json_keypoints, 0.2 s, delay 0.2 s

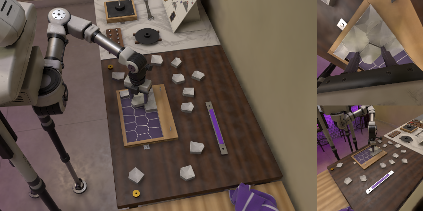R 561 171 42, -1 0 -100, 90 -43 0, 59. Base. Camera 574 -752 1154, 5 62 -78, 100 -8 0
{"arm": {"points": [561.6, 171.2, 162.1, 525.5, 187.9, 42.2, 596.5, 153.8, 42.0]}, "base": [0.0, 0.0, 0.000]}

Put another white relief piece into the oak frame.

{"arm": {"points": [561.9, 171.1, 161.4, 520.5, 190.5, 41.5, 602.4, 151.2, 41.2]}, "base": [-0.1, 0.1, 0.000]}
